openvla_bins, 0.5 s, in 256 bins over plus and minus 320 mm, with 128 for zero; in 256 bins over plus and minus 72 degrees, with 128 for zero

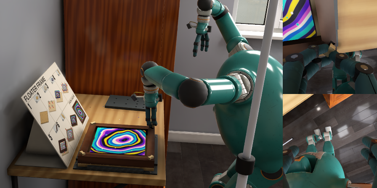R 293 -216 1839, -5 93 37, 49 -30 82, 113, tips 0 -65 145, 12 64 147, -12 65 146. L 48 117 1519, 6 89 46, 19 -46 87, 0, tips 0 6 145, 12 -9 147, -12 -3 145. Base. Camera 736, 5 -93 -36

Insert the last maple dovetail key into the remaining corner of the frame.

128 128 128 128 128 128 227 128 128 128 128 128 128 128 128 128 128 129 130 116 126 131 0 128 128 128 128 128 128 128 128 128 128 128 128
